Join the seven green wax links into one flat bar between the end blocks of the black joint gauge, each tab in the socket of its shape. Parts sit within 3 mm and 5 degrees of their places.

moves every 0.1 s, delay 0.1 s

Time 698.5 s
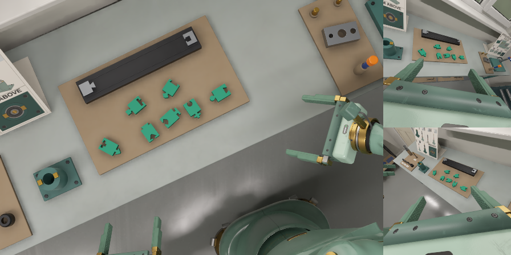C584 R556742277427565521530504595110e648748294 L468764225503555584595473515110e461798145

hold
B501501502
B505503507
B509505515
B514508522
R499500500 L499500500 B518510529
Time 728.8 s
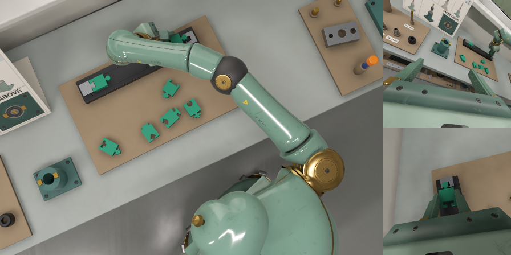C584 R489827349560574531546500411036e524770312 L424786196472555579584473548110e448820118

R508504502
R503504500
R501504499
R501504499
R501504500
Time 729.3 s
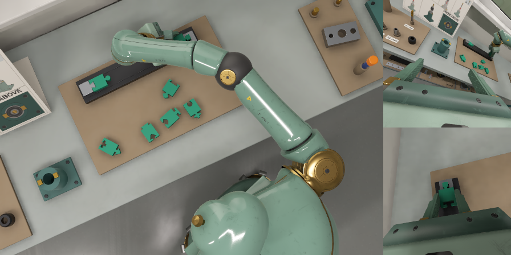C584 R491829350560574531546500411036e526770314 L424786196472555579584473548110e448820118

R500504500
hold
hold
hold
R501503500
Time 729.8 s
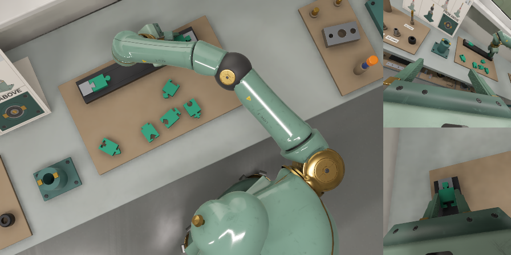C584 R492831350560574531546500411036e526771314 L424786196472555579584473548110e448820118

R501506500500501500500
R500506500
R500504500
hold
hold
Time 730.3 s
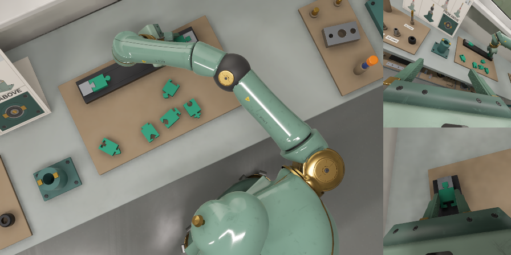C584 R492833350561573530545500411036e525773313 L424786196472555579584473548110e448820118

hold
R501502500500500501516
hold
hold
R500500499500500500500
R500499499
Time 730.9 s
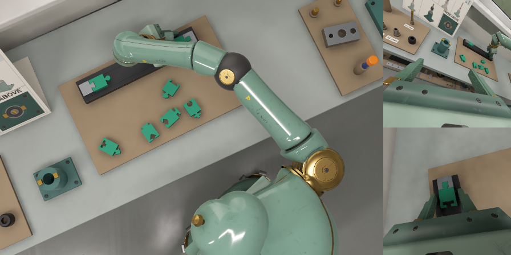C584 R492833350560574530545500411052e526773314 L424786196472555579584473548110e448820118

hold
hold
R500489499500500500504
R500480495500499500500
R498477481500497501500
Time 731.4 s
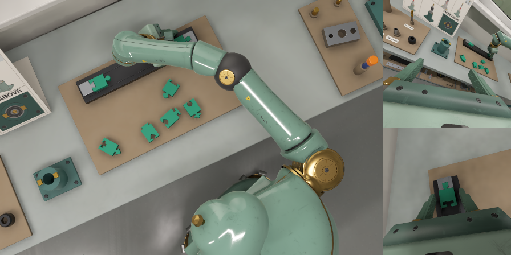C584 R491829349560574531545500411056e526770314 L424786196472555579584473548110e448820118

R497481465499495501500
R495487454499494501500
R495494449499493501500
R495500448499493501500
R494502448499493501500
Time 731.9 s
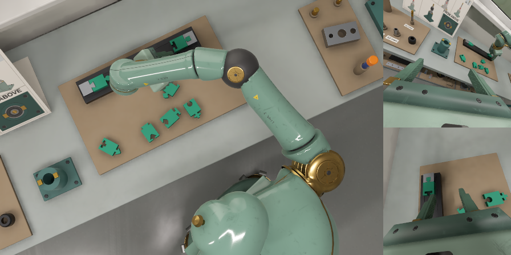C584 R489824326555575537556500417056e528761313 L424786196472555579584473548110e448820118

R494505448499493501500
R494508448498493501500
R495510450498493501500
R495511455498493501500
R497509467499495501500
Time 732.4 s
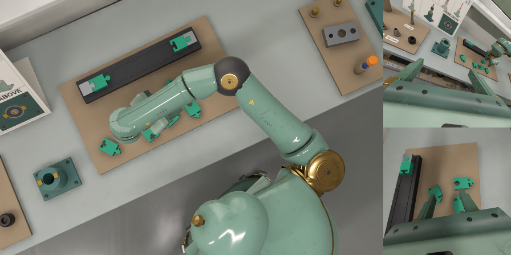C584 R486828300548577542566500425056e522763307 L424786196472555579584473548110e448820118

R498506480499497500500
R499503490
hold
hold
R501499500
hold
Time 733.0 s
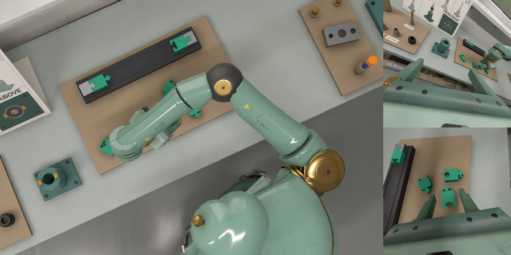C584 R486830295547577543568499427056e520764305 L424786196472555579584473548110e448820118

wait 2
R500504500
R500509500
R500512500
R500511500
R500511500
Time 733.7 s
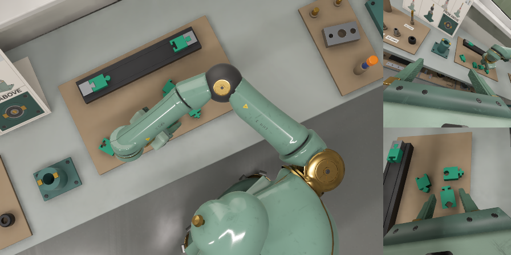C584 R485834295547577543568499427056e519767306 L424786196472555579584473548110e448820118

R499511500501500501500
R499508501
R500504500
hold
hold
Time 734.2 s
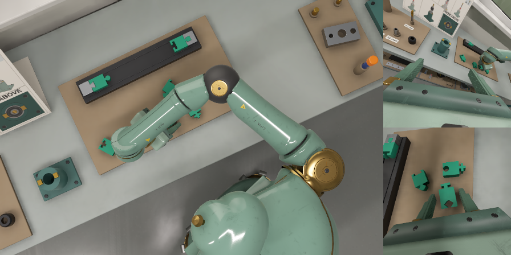C584 R485838295546577544568501427056e518770306 L424786196472555579584473548110e448820118

R500500500500500500460
R501500500500500500460
R501499500500500500460
R501499500500500500490
R500499500500500500490
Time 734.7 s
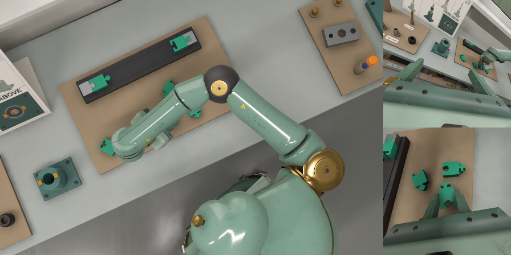C584 R485838295546577544568500427036e519770306 L424786196472555579584473548110e448820118

R500500500500500500490
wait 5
R501492499
R500484500
R499475507499501500500
R497470516499503500500
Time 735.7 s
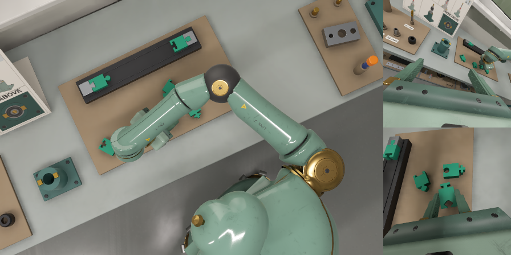C584 R485834295546577543568500427036e520766306 L424786196472555579584473548110e448820118

R494473530500505500500
R492482542501507500500
R491489548501508500500
R491492550501509500500
R492495550501508500500
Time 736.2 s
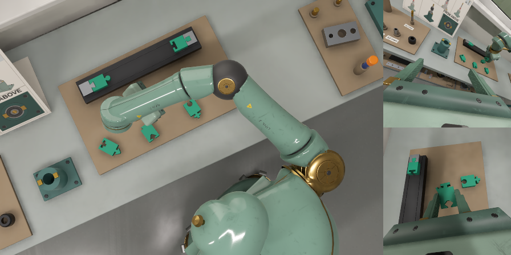C584 R481823315551578537559500419036e521761306 L424786196472555579584473548110e448820118

R493498550501508500500
R493502547501507500500
R493504543501507500500
R495507531501504500500
R497509518
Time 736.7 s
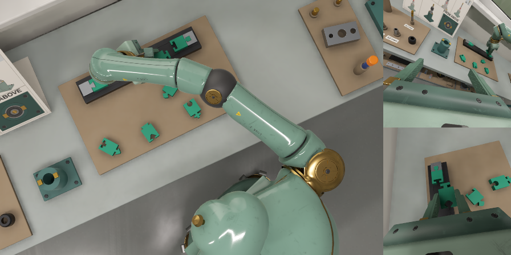C584 R477824339556578528546499411036e514773300 L424786196472555579584473548110e448820118

R499508508501500500500
R499505502
hold
hold
hold
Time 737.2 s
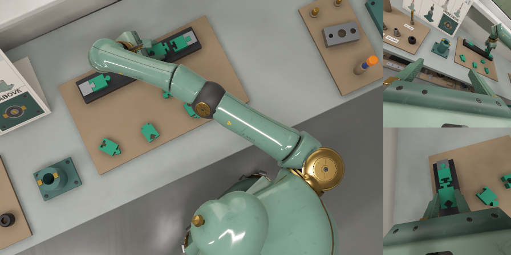C584 R476827342556577529546500411036e511778297 L424786196472555579584473548110e448820118

hold
hold
R508501504e512492517
R514503507
R514503507
R511503504
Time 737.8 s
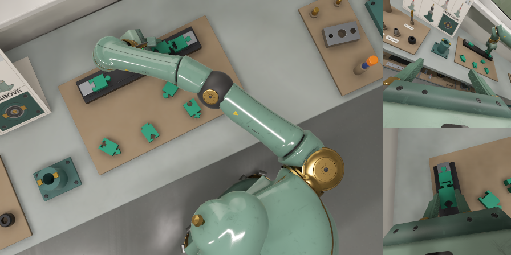C584 R480828345556577529546500411036e517775305 L424786196472555579584473548110e448820118

R506502502
R503503501
R501504500
R500504500
R500503499501500500500
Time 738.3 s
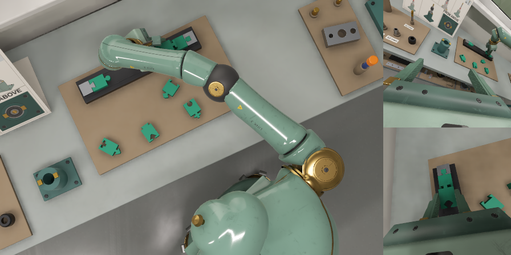C584 R482830345556577529546500411036e519775307 L424786196472555579584473548110e448820118

R500503499
hold
hold
hold
R501503500
R501506500
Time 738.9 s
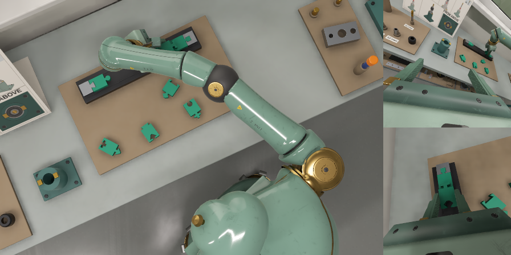C584 R482831345556577530546501411036e519776307 L424786196472555579584473548110e448820118

R501506500
R500504500
R500502500
hold
hold
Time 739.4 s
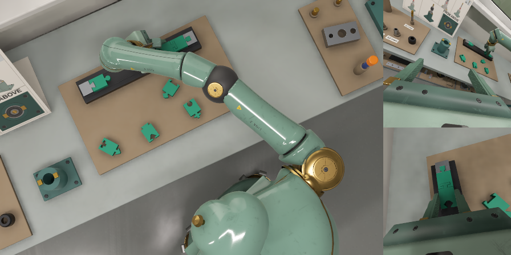C584 R482833345556577529546500411036e518777307 L424786196472555579584473548110e448820118

R501501500500501500516
hold
hold
hold
R500499499
hold
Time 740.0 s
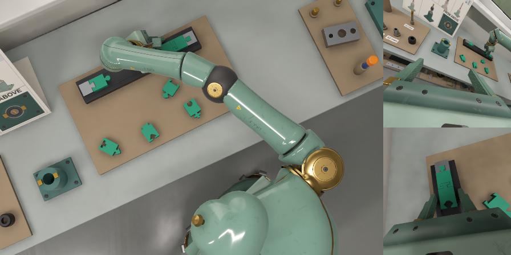C584 R482834345557577529545500411052e518777307 L424786196472555579584473548110e448820118

hold
hold
R501489499499499501504
R501479497498498502500
R501478490496495506500
